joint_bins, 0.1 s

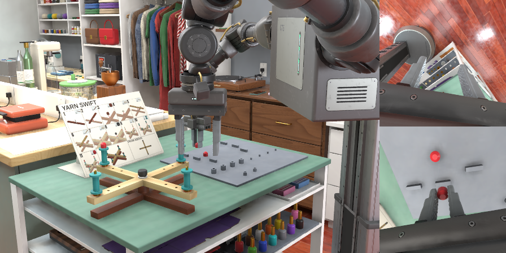R joints 76 86 -118 88 -48 1 49, 291 -666 75, 0 0 -100, -68 73 0, 19. L joints 120 40 -114 134 -71 13 76, 401 259 336, 0 0 -100, 96 -27 0, 60. Torso joints 896. Base. Camera 509 1137 600, -10 -97 -24, -99 11 -1

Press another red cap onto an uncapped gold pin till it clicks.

132 124 134 137 118 123 139 1 128 128 128 128 128 128 128 139 128 128 128 128
